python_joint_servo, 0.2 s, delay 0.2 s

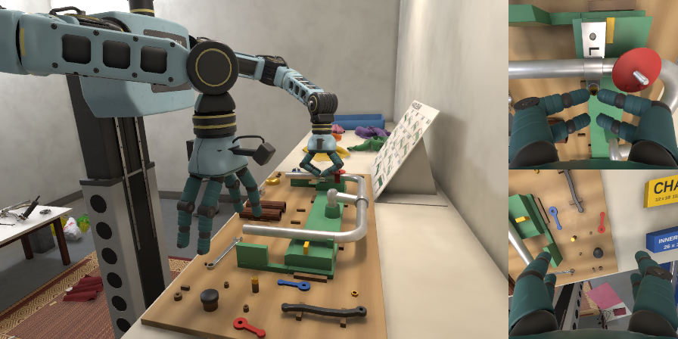R joints 80 83 -92 115 -96 80 -42, 397 -376 164, -1 0 -100, -26 -96 0, 112, tips 19 -66 131, 19 66 131, -19 66 131, -19 -66 131. L joints 76 41 -100 90 -96 65 47, 487 150 75, 0 -13 -99, 100 -5 0, 7, tips 19 12 109, 19 -12 109, -19 -11 109, -19 12 109. Torso joints 748. Base. Camera 585 -776 364, -31 91 -26, 95 30 -6
right.servo_j([1.400, 1.450, -1.609, 2.015, -1.684, 1.400, -0.729])
right.gripper.move(0.112)
right.move_thumb(0.019, -0.066, 0.131)
right.move_index(0.019, 0.066, 0.131)
right.move_middle(-0.019, 0.066, 0.131)
right.move_ring(-0.019, -0.066, 0.131)
left.servo_j([1.325, 0.712, -1.749, 1.566, -1.672, 1.131, 0.821])
left.gripper.move(0.007)
left.move_thumb(0.019, 0.012, 0.109)
left.move_index(0.019, -0.012, 0.109)
left.move_middle(-0.019, -0.011, 0.109)
left.move_ring(-0.019, 0.012, 0.109)
torso.move(0.748)
base.move(0.000, 0.000, 0.000)

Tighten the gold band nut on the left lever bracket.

right.servo_j([1.400, 1.449, -1.609, 2.014, -1.684, 1.400, -0.728])
left.servo_j([1.326, 0.709, -1.748, 1.558, -1.662, 1.139, 0.750])
left.gripper.move(0.000)
left.move_thumb(0.019, 0.007, 0.109)
left.move_index(0.019, -0.008, 0.109)
left.move_middle(-0.019, -0.006, 0.109)
left.move_ring(-0.019, 0.007, 0.109)
